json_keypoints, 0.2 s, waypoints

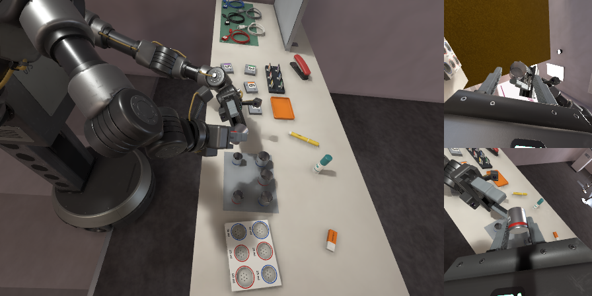R 687 -208 232, 71 45 -54, 70 -46 55, 37. L 698 -157 217, 8 -92 38, -42 32 85, 66. Camera 622 -526 644, 6 56 -83, 100 2 9
{"right": {"points": [601.2, -261.3, 297.0, 666.7, -194.5, 216.6, 706.6, -220.6, 247.7]}, "left": {"points": [688.7, -46.4, 171.8, 679.5, -143.4, 253.9, 716.0, -170.6, 180.9]}}

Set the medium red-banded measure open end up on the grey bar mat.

{"right": {"points": [601.1, -261.4, 297.0, 679.5, -203.0, 226.8, 693.6, -212.2, 237.7]}, "left": {"points": [691.7, -67.8, 180.4, 682.6, -164.9, 262.5, 719.1, -192.0, 189.5]}}
